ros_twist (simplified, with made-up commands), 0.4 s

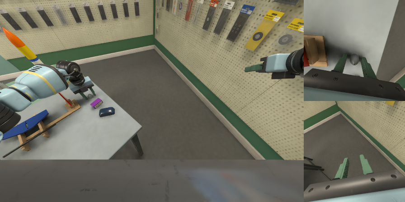R 524 -409 278, 71 -1 -70, -1 -100 1, 34. L 606 406 15, 0 -1 -100, 63 -78 1, 43. Base. Head 0 53. Camera 179 0 524, 60 0 -80, 0 -100 0

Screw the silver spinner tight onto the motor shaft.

right_twist: {linear: {x: 0.000, y: 0.000, z: 0.000}, angular: {x: 0.00, y: 0.00, z: 0.00}}
right_gripper: {position: 0.034}
left_twist: {linear: {x: 0.000, y: -0.001, z: -0.001}, angular: {x: 0.00, y: 0.00, z: -0.01}}
left_gripper: {position: 0.000}
cmd_vel: {linear: {x: 0.000, y: 0.000}, angular: {z: 0.000}}
head: {pan: 0.00, tilt: 0.00}
